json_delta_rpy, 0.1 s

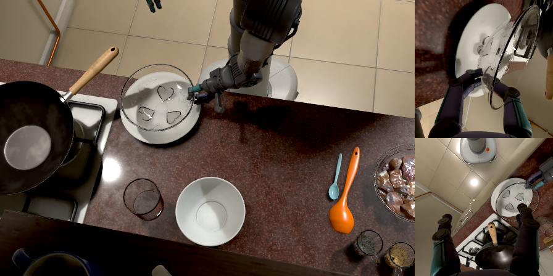R 323 41 263, 0 0 -100, 0 100 0, 83, tips 0 -50 96, 8 49 97, -8 49 97. L 336 213 58, 63 -39 -67, 56 -36 74, 0, tips 0 5 96, 8 -5 96, -8 -5 96. Camera 531 677 1034, -16 -34 -93, -83 56 -6

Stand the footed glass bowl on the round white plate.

{"left": {"position": {"x": -0.2, "y": -0.6, "z": -0.5}, "rotation": {"roll": 0.1, "pitch": 0.2, "yaw": 0.0}, "grip": 0.02, "thumb": {"thumb_x": 0.0, "thumb_y": 1.2, "thumb_z": -0.3}, "index": {"index_x": 0.0, "index_y": -2.1, "index_z": 0.5}, "middle": {"middle_x": 0.0, "middle_y": -1.9, "middle_z": 0.4}}}
